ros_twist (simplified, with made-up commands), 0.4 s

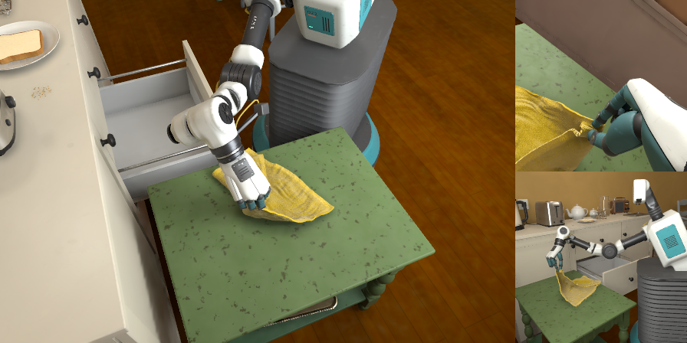R 699 98 684, -14 9 -99, 49 87 1, 2, tips 16 28 125, 18 46 124, 7 44 68, -10 41 61, -21 40 55. Camera 1096 311 1383, -53 -29 -80, -48 88 0

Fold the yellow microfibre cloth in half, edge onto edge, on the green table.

twist: {linear: {x: -0.053, y: 0.061, z: -0.011}, angular: {x: 0.10, y: 0.13, z: 0.26}}
gripper: {position: 0.000}
thumb: {thumb_x: 0.000, thumb_y: 0.000, thumb_z: 0.000}
index: {index_x: 0.000, index_y: 0.000, index_z: 0.000}
middle: {middle_x: 0.000, middle_y: 0.000, middle_z: 0.000}
ring: {ring_x: 0.000, ring_y: 0.000, ring_z: 0.000}
little: {little_x: 0.000, little_y: 0.000, little_z: 0.000}
